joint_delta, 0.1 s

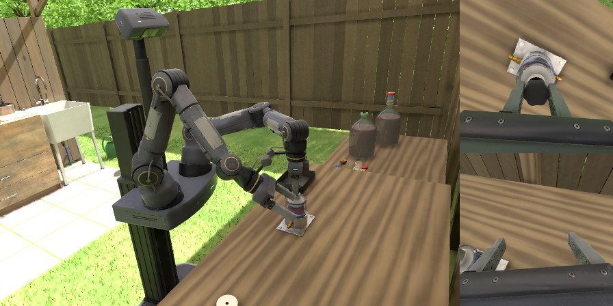R joints -32 33 -50 112 120 25 48, 593 -237 1044, 80 16 -57, 19 -98 0, 100. L joints -6 75 61 53 108 -94 -119, 573 -51 996, 0 0 -100, -13 99 0, 36. Torso joints 556. Base. Camera 753 -1051 1560, -36 85 -37, 93 36 -8

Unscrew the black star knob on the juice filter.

L497490479505518514779490 B500500500
